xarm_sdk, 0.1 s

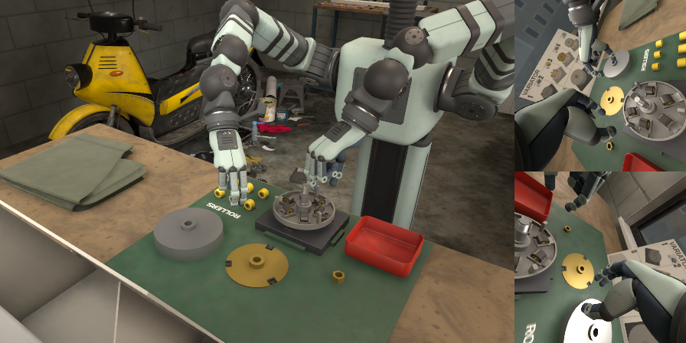R 618 -85 112, 2 -2 -100, 67 74 0, 42, tips 12 12 104, 20 66 105, 5 66 105, -9 33 55. L 536 55 142, 0 3 -100, -85 53 1, 14, tips 13 -20 104, 13 -58 106, 6 -36 62, -9 -34 55. Base. Camera 1122 313 519, -72 -49 -49, -57 82 1
right.set_servo_cartesian([618.1, -85.0, 111.5, -179.9, 1.4, 137.9])
right.set_gripper_position(442)
right.move_thumb(12.1, 11.8, 103.9)
right.move_index(20.4, 66.3, 105.0)
right.move_middle(4.8, 66.4, 105.0)
right.move_ring(-8.6, 33.4, 55.2)
left.set_servo_cartesian([536.4, 54.8, 141.6, 179.3, 1.7, -122.3])
left.set_gripper_position(148)
left.move_thumb(12.5, -20.5, 104.2)
left.move_index(12.8, -57.8, 105.6)
left.move_middle(5.7, -36.4, 62.0)
left.move_ring(-8.6, -33.9, 55.2)
base.move(0.0, 0.0, 0.0)

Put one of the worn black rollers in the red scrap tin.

right.set_servo_cartesian([591.8, -141.3, 123.4, -179.9, 0.7, 150.4])
right.set_gripper_position(447)
right.move_thumb(12.0, 12.0, 103.9)
right.move_index(20.3, 66.9, 104.9)
right.move_middle(4.8, 66.3, 105.0)
right.move_ring(-8.6, 33.4, 55.4)
left.set_servo_cartesian([519.1, -3.0, 141.6, 179.4, 2.8, -103.0])
left.set_gripper_position(151)
left.move_thumb(12.6, -20.1, 104.3)
left.move_middle(5.7, -36.4, 62.1)
left.move_ring(-8.6, -33.9, 55.3)
base.move(0.0, 0.2, 0.0)
